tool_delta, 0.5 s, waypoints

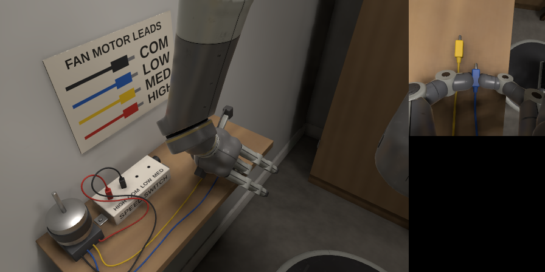R 48 545 525, 31 82 48, 84 0 -55, 6, tips 0 -17 155, 30 110 168, 0 12 158, -30 110 169. Camera 1399, -2 65 76, 100 3 0

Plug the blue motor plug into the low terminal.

R503500488499498501494t500520489i500489507m500469478r500489507
